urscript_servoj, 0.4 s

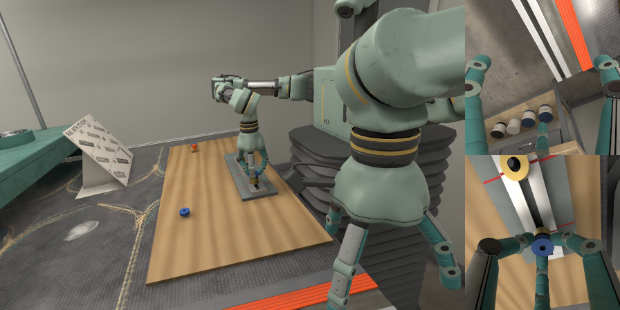R joints 96 25 -95 128 -119 102 118, 357 -67 70, 0 0 -100, -67 74 0, 25, tips 0 -21 146, 18 10 146, -18 10 146. L joints -3 112 7 115 -101 101 -95, 345 463 175, 0 0 -100, 0 -100 0, 142, tips 0 82 147, 71 -41 147, -71 -41 147. Torso joints 325. Base. Camera 530 668 436, -14 -92 -36, -98 19 -12
servoj([1.6745, 0.4446, -1.6594, 2.2300, -2.0816, 1.7802, 2.0640]) # right
rq_move(211) # right
set_thumb([0.000, -0.021, 0.146]) # right
set_index([0.018, 0.010, 0.146]) # right
set_middle([-0.018, 0.010, 0.146]) # right
servoj([-0.0585, 1.9464, 0.1136, 2.0047, -1.7550, 1.7541, -1.6652]) # left
rq_move(0) # left
set_thumb([0.000, 0.082, 0.147]) # left
set_index([0.071, -0.041, 0.147]) # left
set_middle([-0.071, -0.041, 0.147]) # left
set_torso([0.325])
set_base([0.000, 0.000, 0.0000])

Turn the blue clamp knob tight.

servoj([1.5929, 0.4467, -1.5649, 2.2309, -2.1653, 1.9102, 2.7088]) # right
rq_move(209) # right
set_thumb([0.000, -0.022, 0.146]) # right
set_index([0.019, 0.011, 0.146]) # right
set_middle([-0.019, 0.010, 0.146]) # right
set_base([0.000, 0.000, 0.0001])
